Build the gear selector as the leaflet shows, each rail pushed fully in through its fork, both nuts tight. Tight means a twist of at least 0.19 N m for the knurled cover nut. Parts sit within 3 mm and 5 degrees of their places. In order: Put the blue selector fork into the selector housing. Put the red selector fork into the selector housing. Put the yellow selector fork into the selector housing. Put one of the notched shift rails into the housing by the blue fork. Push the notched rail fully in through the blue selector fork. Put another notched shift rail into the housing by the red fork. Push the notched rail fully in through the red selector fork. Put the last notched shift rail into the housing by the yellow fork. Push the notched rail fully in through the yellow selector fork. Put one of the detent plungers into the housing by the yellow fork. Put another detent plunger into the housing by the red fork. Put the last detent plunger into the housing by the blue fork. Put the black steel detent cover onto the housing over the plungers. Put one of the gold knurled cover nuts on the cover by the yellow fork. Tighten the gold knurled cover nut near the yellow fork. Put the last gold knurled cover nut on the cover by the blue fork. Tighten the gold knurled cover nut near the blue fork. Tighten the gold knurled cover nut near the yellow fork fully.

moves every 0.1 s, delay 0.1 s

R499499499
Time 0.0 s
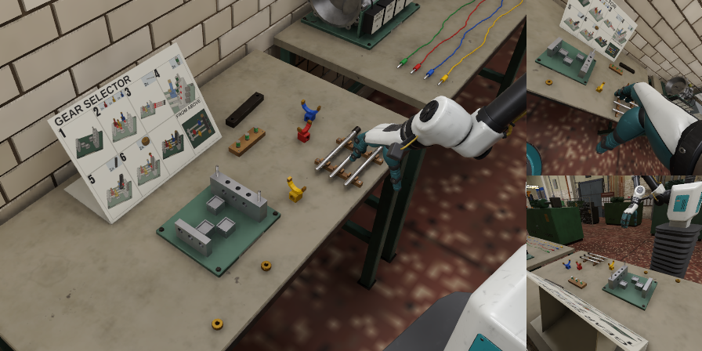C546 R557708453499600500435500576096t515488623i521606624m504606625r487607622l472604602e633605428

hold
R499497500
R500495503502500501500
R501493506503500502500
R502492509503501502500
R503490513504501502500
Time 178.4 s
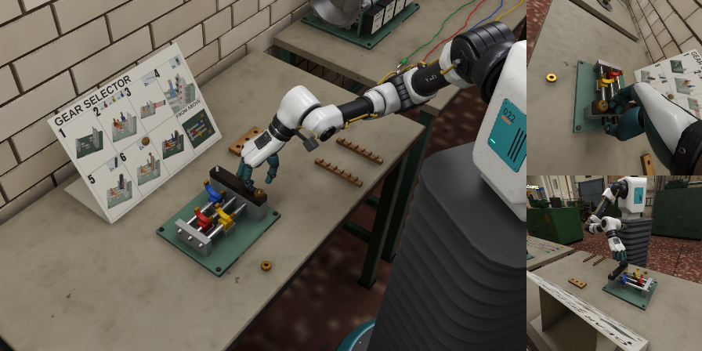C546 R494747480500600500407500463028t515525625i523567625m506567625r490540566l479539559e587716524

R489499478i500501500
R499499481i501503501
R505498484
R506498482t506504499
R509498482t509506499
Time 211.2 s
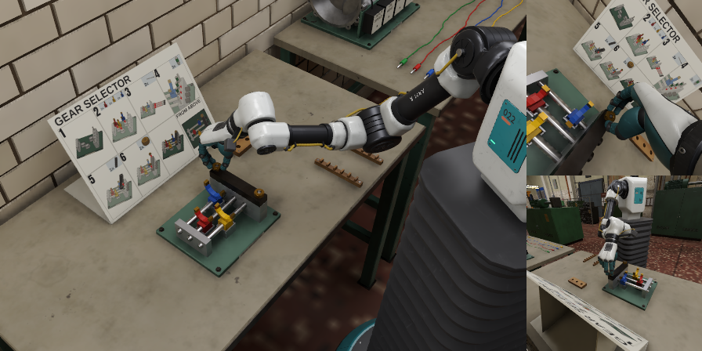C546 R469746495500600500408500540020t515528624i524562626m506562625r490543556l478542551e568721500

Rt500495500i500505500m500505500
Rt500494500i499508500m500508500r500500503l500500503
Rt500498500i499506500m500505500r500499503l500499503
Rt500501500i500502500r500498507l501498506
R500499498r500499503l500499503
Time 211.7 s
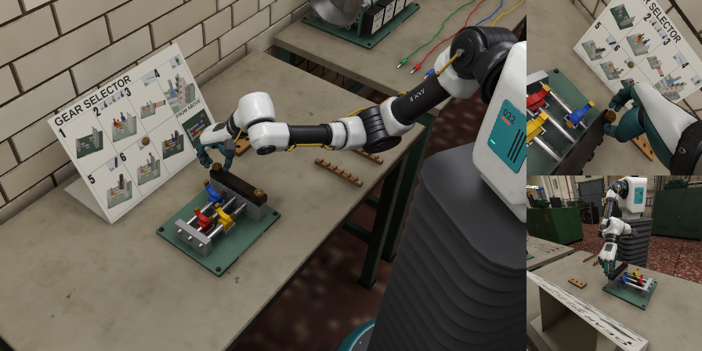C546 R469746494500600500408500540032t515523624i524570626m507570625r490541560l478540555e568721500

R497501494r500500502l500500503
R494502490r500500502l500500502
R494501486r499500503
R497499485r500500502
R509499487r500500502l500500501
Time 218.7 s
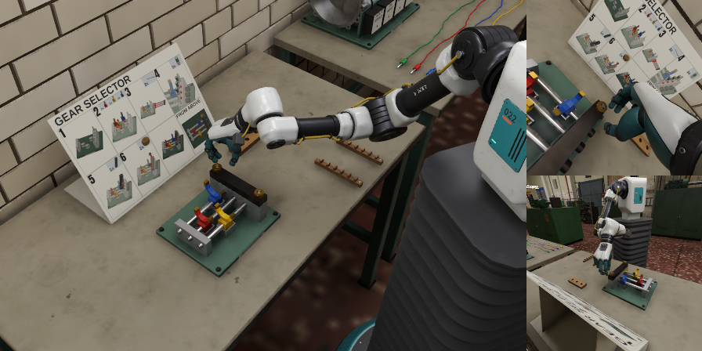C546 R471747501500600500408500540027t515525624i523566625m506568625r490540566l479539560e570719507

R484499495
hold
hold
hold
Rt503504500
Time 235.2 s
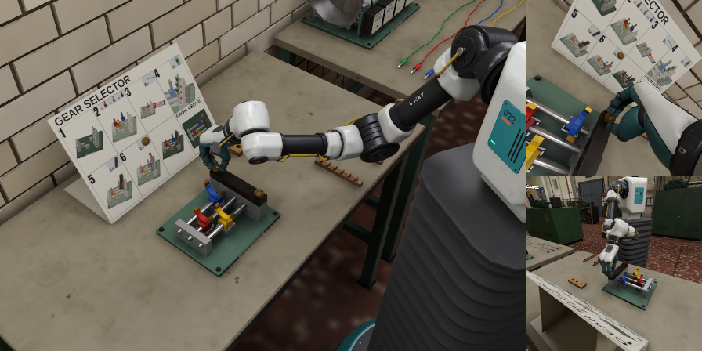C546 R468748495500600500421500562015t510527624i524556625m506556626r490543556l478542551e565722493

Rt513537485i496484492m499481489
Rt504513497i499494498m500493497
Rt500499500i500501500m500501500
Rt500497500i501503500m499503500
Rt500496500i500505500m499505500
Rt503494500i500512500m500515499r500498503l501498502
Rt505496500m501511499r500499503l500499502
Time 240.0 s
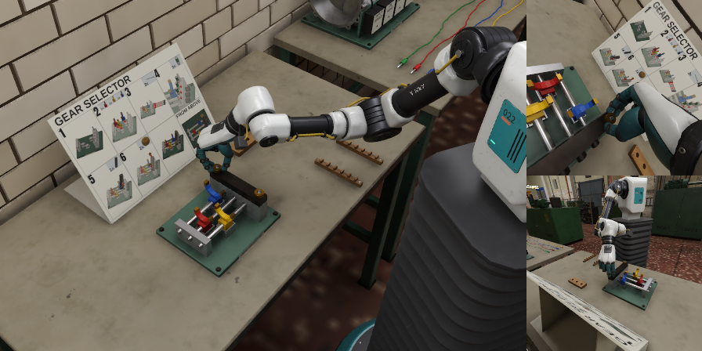C546 R468748495501600500401500515016t515525624i525555625m507557625r490541564l479539558e569719507

R500498499500502500500t504534487i495485493m498485492r500500497
R500498499500507501500t505537485i494482492m502485492r500500497l500500498
R499498500500510501500t506541481i492481490m504485491r500500497l500500498
R499498499500510500500t507544478i493476488m501481489l500500498
R499498498500510500500r500501497l500501498
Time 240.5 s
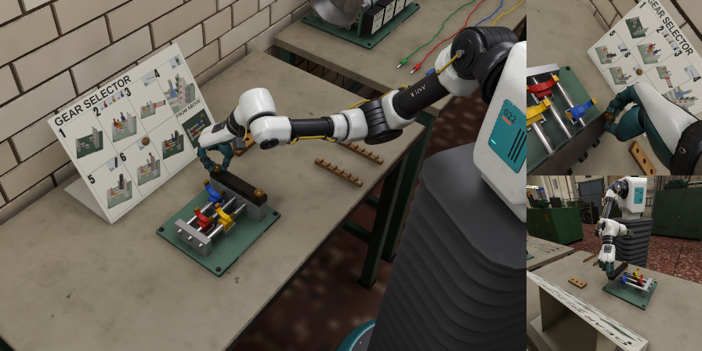C546 R468748495500600500403500524015t514526624i526556625m507557625r490541560l479540554e569720504

R499498498500509500500m498480488l500501498
R500498499500508500500r500501498l500501498
R500498499500508500500
R500498499500508500500i493478488m498479487r499501498l500501499
R500498500500508500500
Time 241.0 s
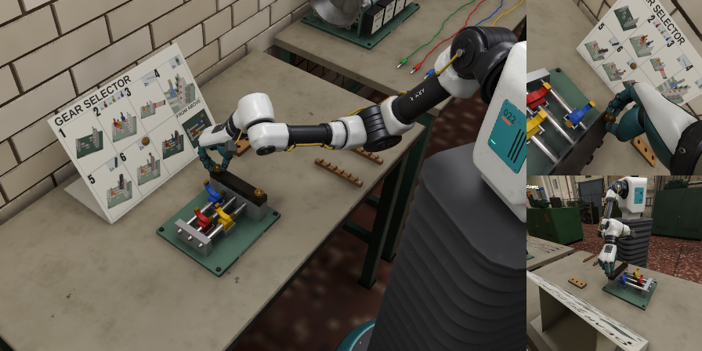C546 R468748495500600500408500539015t512526624i525555625m506557625r490542557l478541551e567721499

R500498500500508500500t511545477r499501499
R500498500500508500500
R500498500500508500500
R500498500500508500500
R500498500500508500500t514545478m498478487
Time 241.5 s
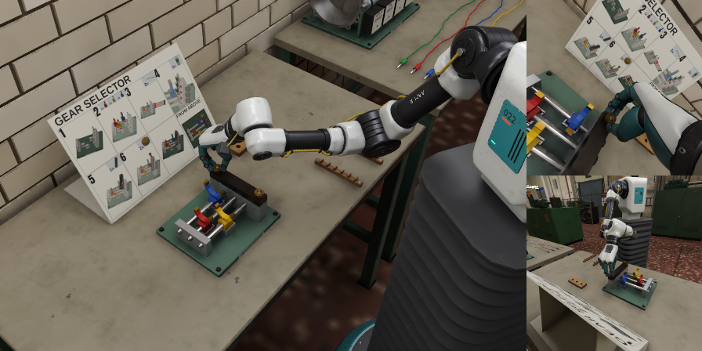C546 R468748495500600500414500551014t510526624i526554625m507558625r490543556l478542551e566722495

R500498500500508500500
R500498500500507500500t516545477m498478487
R500498500500507500500
R500498500500505500500
R500498500500503500500t518545477i493478488
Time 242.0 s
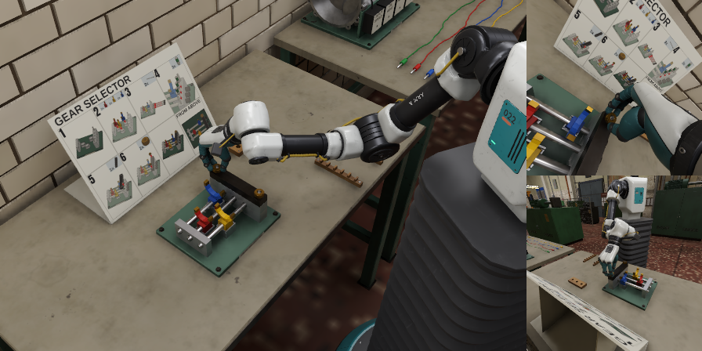C546 R468748495500600500421500561014t509527623i526554625m506558625r490543556l478542551e565722492

hold
hold
Rt511525492i497488495m499488494
Rt500501500i501500500m500499500
Rt500498500i501502500m500502500
Rt500497500i500504500m500504500
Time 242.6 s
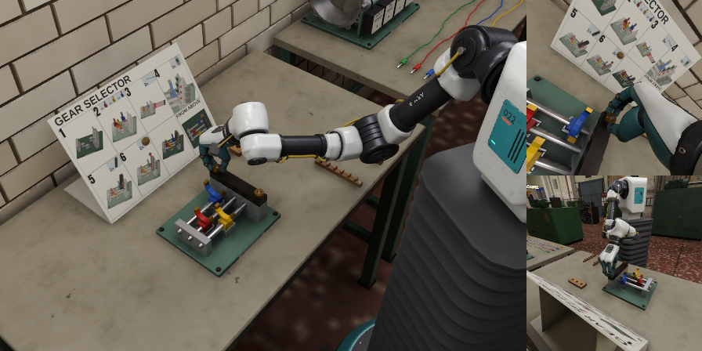C546 R468748495500600500421500562017t508525624i526555625m506558625r490543556l478542551e565721492

Rt503493500i501513500m500511500r500499502l500499501
Rt506495500i499515500m500511500r501497503l501498505
Rt506499500i499510500m500507500r500498506l500499503
Rt504504500i498503500r500499504l501498505
R502498499r500500503l500499504
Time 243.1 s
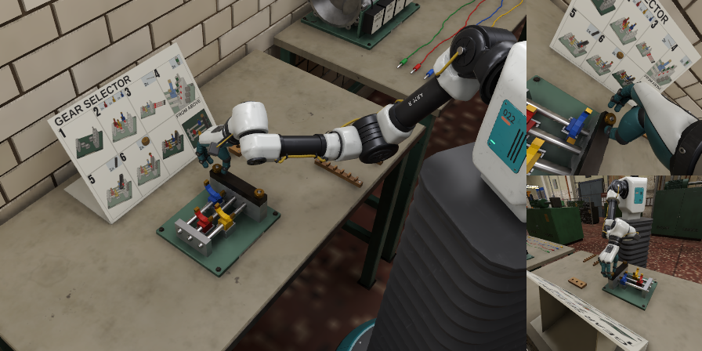C546 R468748495500600500422500562036t514519624i525570625m506570625r490540561l478541555e564721492

R503498498r500500502l501499504
R504498497500496500500t500502500r500500502
R504498497500488500500r500500502
R503498498500480500500r500500502l500500501
R502498499500473500500r500500502
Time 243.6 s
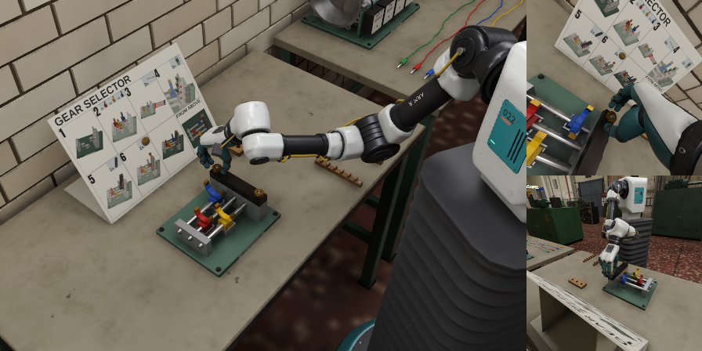C546 R469748494500600500415500553031t515524624i524569625m506570625r490540564l479539559e567722496

R501498500500472500500
R500498500500474500500
R499498499499481500500
R497498499
hold
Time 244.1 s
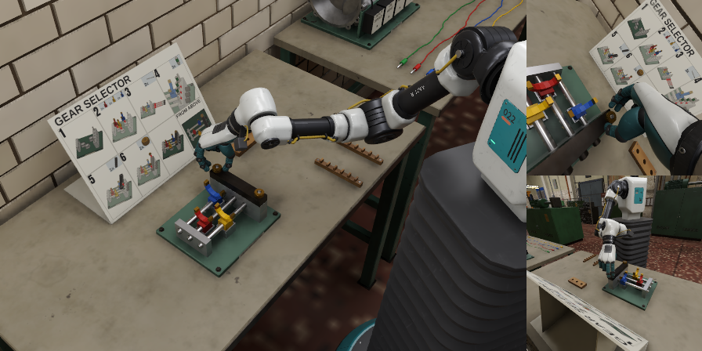C546 R469747494500600500401500515031t515524624i524569625m506570625r490540566l478539560e569719507

R499498499500500500500
R500498499
hold
Rt501501500
hold
Rt501502501
Rt501500500i500496500m500495500
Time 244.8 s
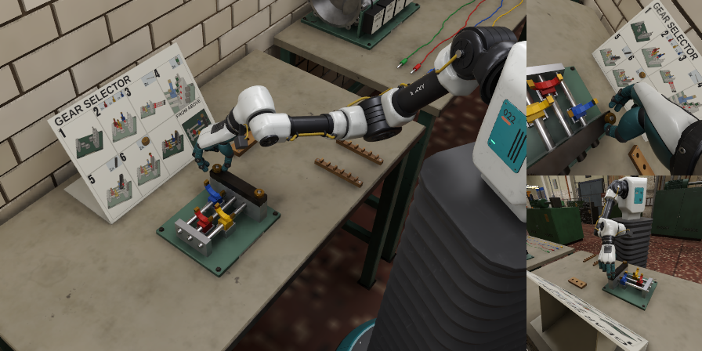C546 R468748494500600500401500514032t515523624i524569625m506570625r490540566l478539560e569719507

Rt500499500
Ri500496500m500495500
Ri500496500m500495500
Ri500496500m500495500
Ri500496500m500495500
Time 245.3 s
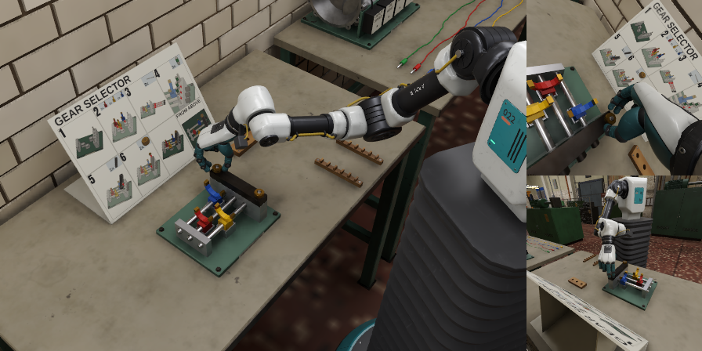C546 R468748494500600500401500515026t515522624i524563625m506562625r490540566l478539560e569719507

Ri500496500m500495500
Ri500496500m500495500
Ri500495500m500499500
Ri500495500
Ri500495500
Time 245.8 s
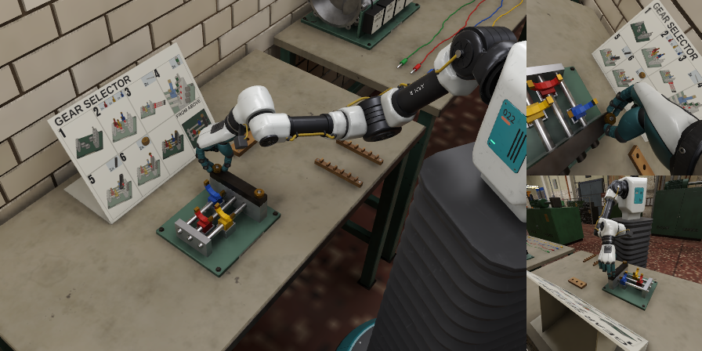C546 R468748494500600500401500515021t515521624i524557626m507559626r490540566l478539560e569718507

Rt501510499i499497499m500495498
Rt502527493i497489495m499488494r500501498l501500498
Rt504539485i496483491m498482490r500500497
R501498500500501500500t503534488i497484493m498484492r500500497l501500497
R501498500500505500500i496485493m497484492r500500497
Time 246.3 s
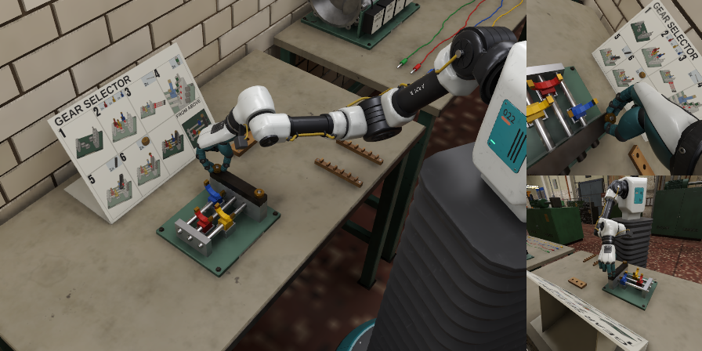C546 R468748495501600500401501515016t515525624i526554625m508557625r490540563l479539557e569719507

R501498500501509500500i495487494r500500497l501500497
R500498501501511501500t504536485i494484492m501483491r500500497
R500498501500510501500t504535485m502483491r500500497l500500498
R501498501500509500500t504534486m499484491r500501497l500500498
R501498501500508500500t506539483i500480490m499482489l500500498
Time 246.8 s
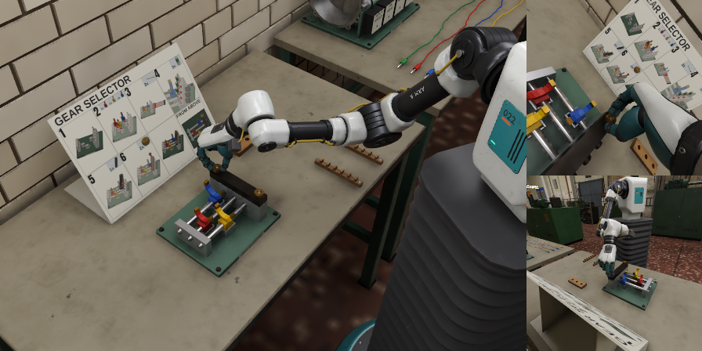C546 R468748494500600499405500530016t512525624i519556625m500555624r490540559l479539554e568720502

R501498503501508500500t508543480i500477488m505482489r500501498l500501498
R502498502501508500500t509545479
R501498501501508500500i497479490r499501499
R501498501500509500500i495481490m501480488l500501499
R501498501500509500500
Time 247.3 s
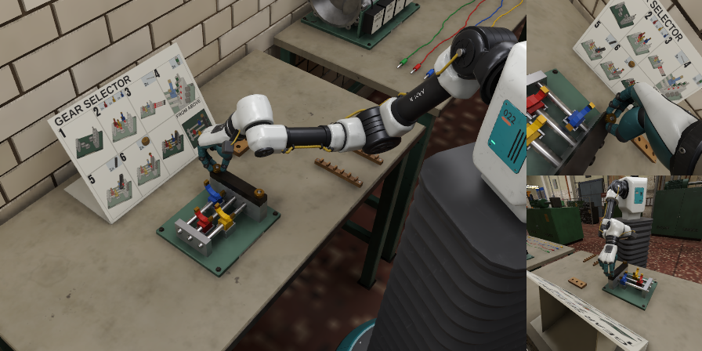C546 R468748495500600500410500544015t511525624i523555625m504556625r490541557l478541552e567721498

R501498501500508500500i496480490r500502499l500501499
R501498501501508500500
R501498501501508500500
R502498501501508500500
R502498502500508500500t513544478
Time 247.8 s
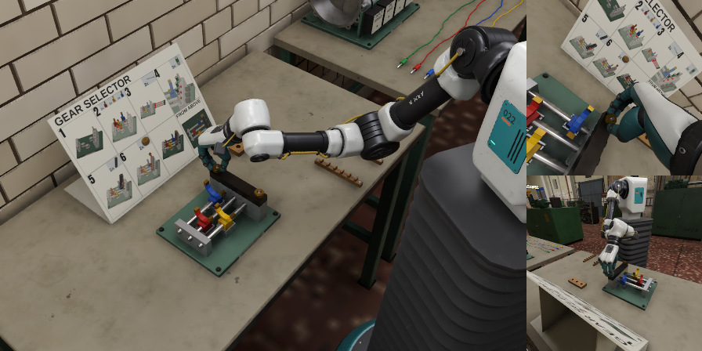C546 R468748495500600500417500555015t508525624i522554624m505557625r490543556l478542551e565721494

R502498502500507500500
R502498502500506500500
Rt515544478
hold
hold
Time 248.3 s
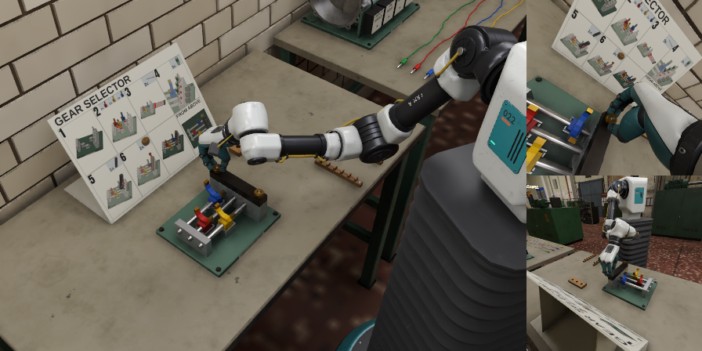C546 R468748495500600500421500561015t508525623i523554624m505557625r490543556l478542551e565721492

Rt509524493i499490496m500488494
Rt499500500i500499500m500499500
Rt500498500i499502500m500502500
Rt500496500i499504500m500504500
Rt502494500i500512500m500512500r500499502l500499501
Rt505496500i501515500r500497504l501497503
R501498499500501500500t506501500i501511500m501507500r500499505l501498505
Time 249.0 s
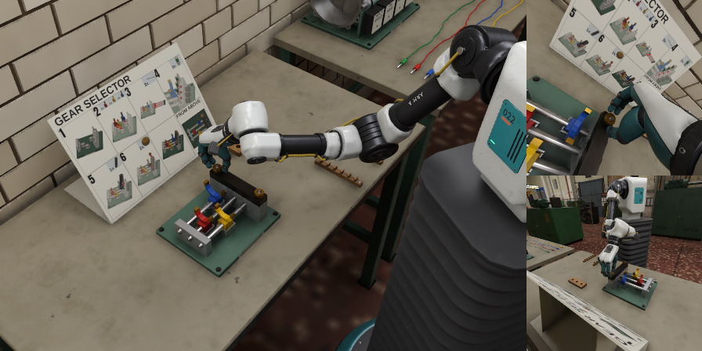C546 R468748496500600500421500562033t510518624i523566625m505568625r490542558l478540552e565721493

Rt505504501i501504501r500499503
R502498498t503505501r500500502l500500502
R503498497i500499500r500500502l500500502
R504498497500495500500r500500502
R504498497500488500500r500500502
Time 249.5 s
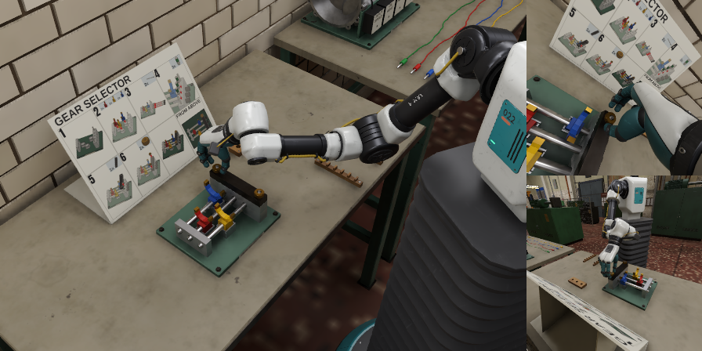C546 R469748495500600500420500561031t515523625i524570625m506569625r490541562l478539557e565722493

R503498498500480500500r500500502l501500502
R502499499500473500500r500500502
R501498500500472500500r500500502
R500498500500474500500l500500501
R499498499500481500500r500499501
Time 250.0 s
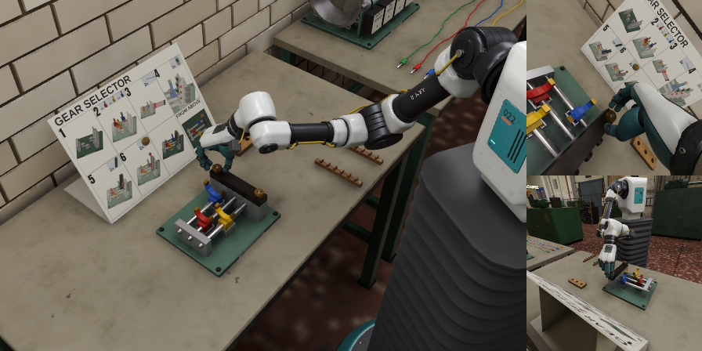C546 R469748495501600500403500523031t515524625i523570625m506569625r490541565l479539559e569720505

R497498499
hold
R499498499
hold
R500498500
hold
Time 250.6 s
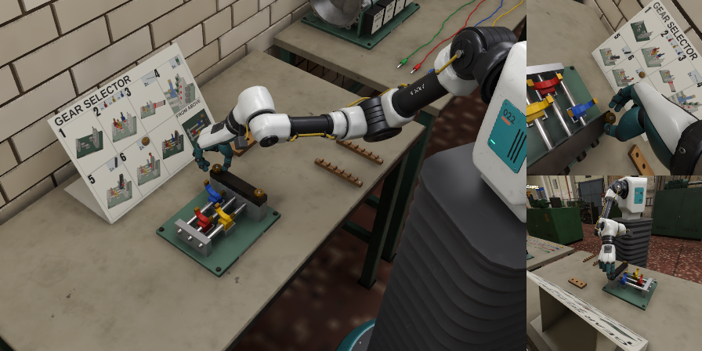C546 R468748495501600500401500515032t515523625i523570625m506569625r490540566l479539559e569719507

Rt500502499
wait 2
R501496499
R502493498500499500500
R503487497500498500500t501503500
R506484495500496500500
R512484490500490500500t500500501
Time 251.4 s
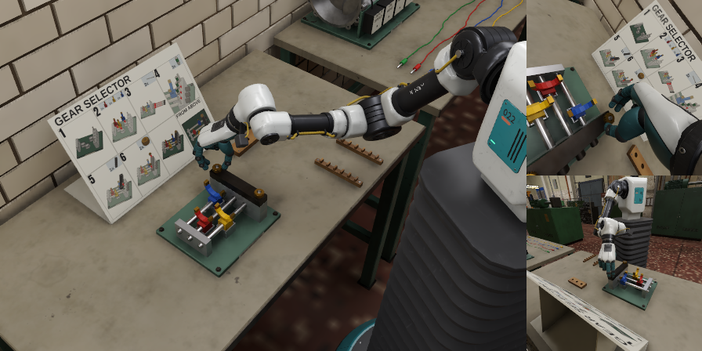C546 R469745494500600500401500513030t515525624i523570625m506569625r490540566l479539559e569718509

R520487484500484500500t500499500
R527492478500478500500
R532496475500474500500t500499500
R534499473499473500500
R535500472499472499500
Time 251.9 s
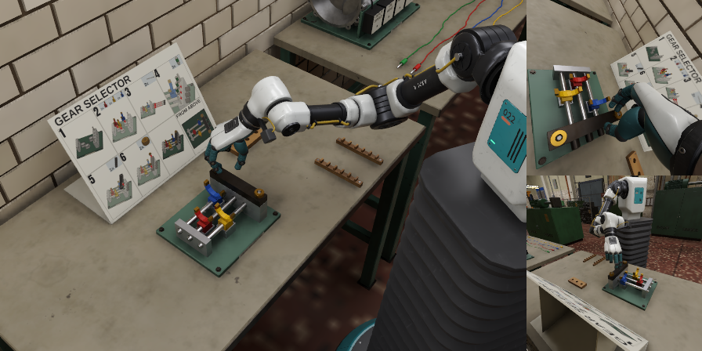C546 R480741485500600501402500479031t515524624i523570625m506569625r490540566l479539559e577715519

R532501473499473499500
R529502476500476500500
R522502481499482500500
R515502487499488499500
R507500493499494499500
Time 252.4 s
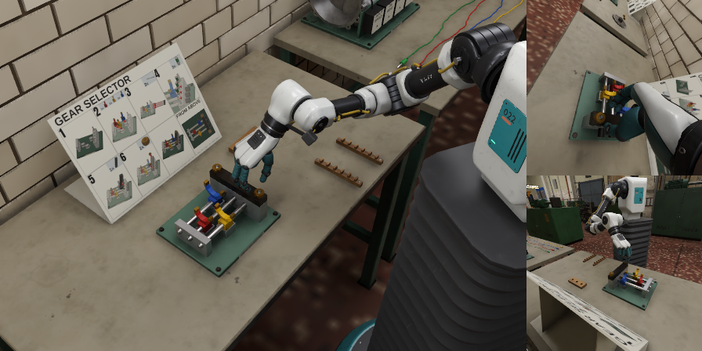C546 R495742474500600500418500443031t515524624i523570625m506569625r490540566l479539559e582713525

hold
hold
hold
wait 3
R499499498
hold
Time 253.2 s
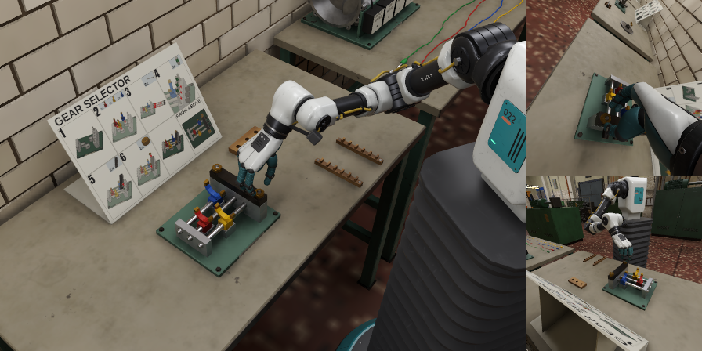C546 R496742473500600500420500440031t515524624i523570625m506569625r490540566l479539559e582713526

hold
hold
R501501499
R501503499
R501506499
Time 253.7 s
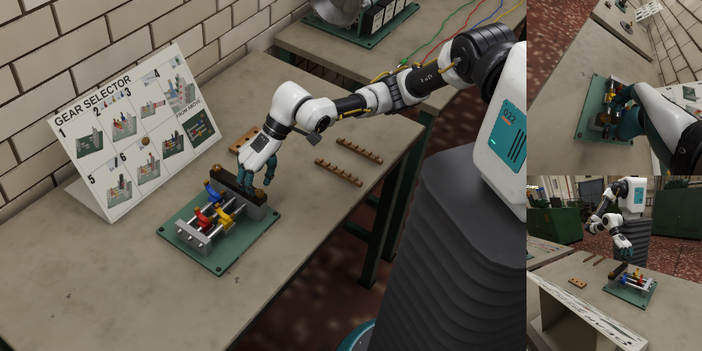C546 R496743473500600500420500440031t515524624i523570625m506569625r490540566l479539559e583713525

R500507499
R500508498
R500508498
R499506498
R498503498
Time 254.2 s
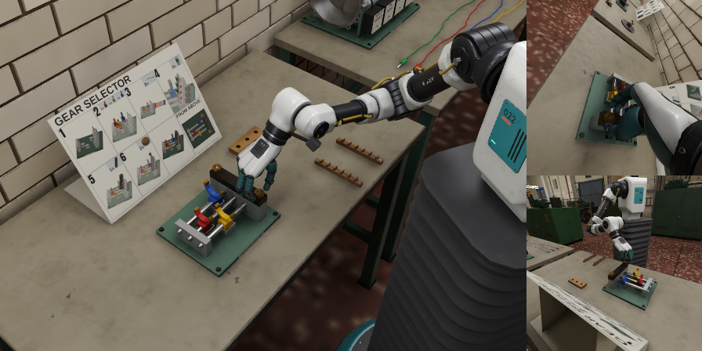C546 R495747473500600500420500440031t515524624i523570625m506569625r490540566l479539559e584716522

R498500497
hold
hold
Rt500502500
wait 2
Ri500496500m500495500
hold
Ri500496500m500495500
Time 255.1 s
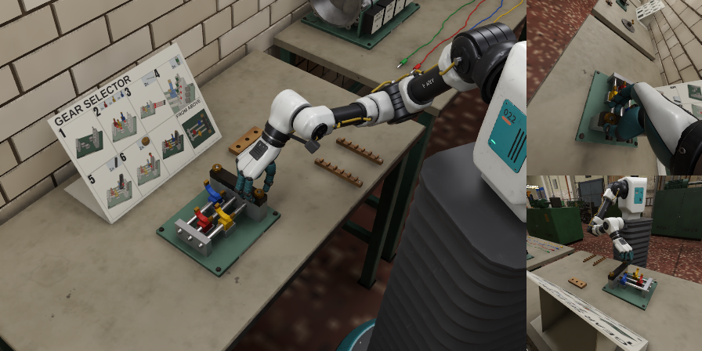C546 R495747473500600500420500440030t515523625i523568625m506567625r490540566l479539559e584717521

Ri500496500m500495500
Ri500496500m500495500
Ri500496500m500495500
Ri500496500m500495500
Rt500501499i500496500m500495500
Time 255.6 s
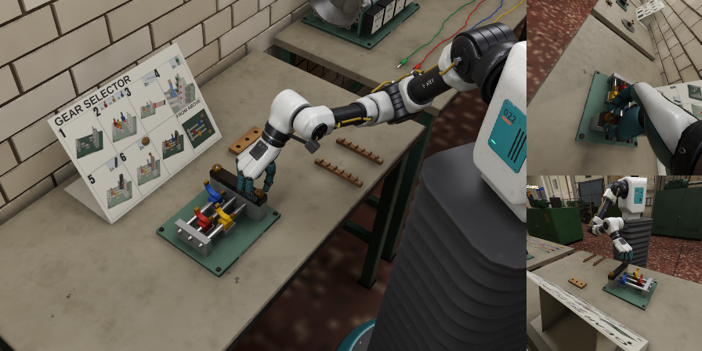C546 R495747473500600500420500440023t515522625i523561625m506559625r490540566l479539559e584717521

Ri500496500m500497500
Ri500495500m500500499
Rt500502500i500495500
R500499499i500498500m500499499
Rt502519496i498493497m500490496r500500499l500500499
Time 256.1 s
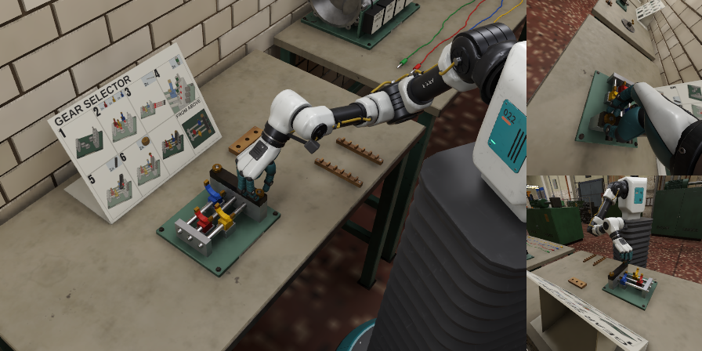C546 R495747472500600500420500440020t515522624i524556626m506558625r490540566l479539559e584717521

Rt503533489i497486493m499484493r500500497l501500497
R500499499501502500500t503535487i497485493m499484492
R500499499501507500500t503535487i497484493m499484492r500500497l501501497
R500499499500511500500t503535487m499483492r500500497l501500497
R500499499500511500500t503536486m498482491l500500498
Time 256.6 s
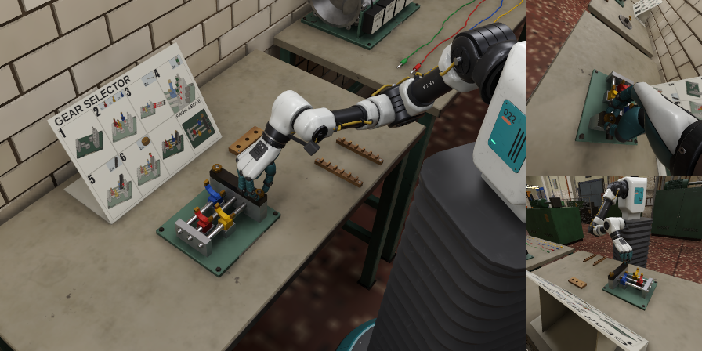C546 R495748473500600500415500447016t515524624i525554625m508556625r490540562l479539555e585719518

R500499499500509500500t505541483i494483492m497480489r500500497l500500498
R500499499500508500500t507542481i494482491m498479487l500500498
R499499500500508501500t509546478i496479489m500477486r500501497l500501498
R499499501501508500500i499477488
R500499500501508500500i497479489l500501499
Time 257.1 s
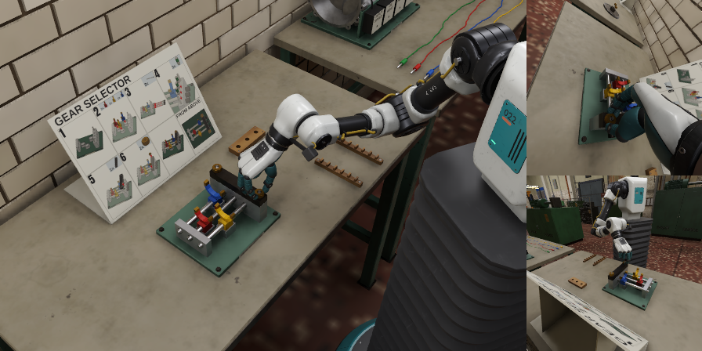C546 R495748473500600500408500460016t512525624i522555625m506556626r490541558l479540552e587722514

R500499500501508500500r499501499l500501499
R499499500500508500500
R499499500500508500500
R500499500500508500500t512546477i496480490r500501499l500501499
R500499500501508500500
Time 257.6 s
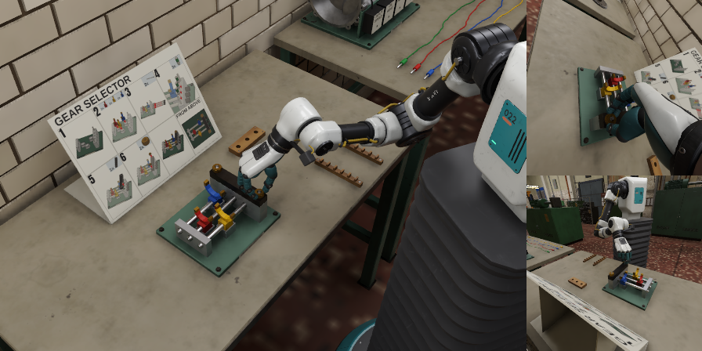C546 R495748473500600500404500473015t510525624i523554625m506556626r490542557l478541551e588725508

R499499501501508500500
R499499501501508500500t515546478m498476485r500501499
R499499501500508500500
R500499500500507500500
R500499500500505500500t516546477
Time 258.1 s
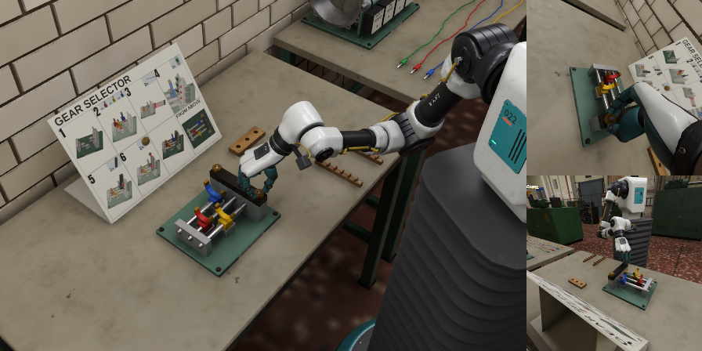C546 R495748473500600500401499486015t509525624i523555625m506556626r490543556l478542551e589727503

R500499500501503499500
hold
Rt518546477i496479489m498476484
hold
Rt515538485i497484492m498481489
